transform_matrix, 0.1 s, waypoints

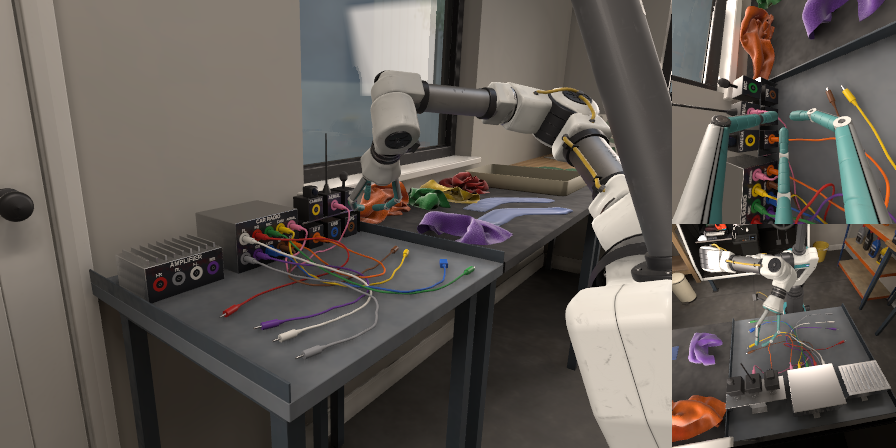R 716 -299 128, 57 -49 -65, -49 44 -76, 21, tips 0 -17 200, 15 9 200, -15 8 199. Base. Camera 88 522 357, 64 -72 -26, -75 -66 0
matrix: -0.659 -0.489 0.572 0.716 -0.752 0.435 -0.495 -0.299 -0.007 -0.756 -0.655 0.128; gripper: 0.021; thumb: 0.000 -0.017 0.200; index: 0.015 0.009 0.200; middle: -0.015 0.008 0.199
base: 0.000 0.000 0.000

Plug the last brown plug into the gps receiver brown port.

matrix: -0.780 -0.453 0.431 0.683 -0.626 0.567 -0.536 -0.320 -0.002 -0.688 -0.726 0.124; index: 0.016 0.009 0.200
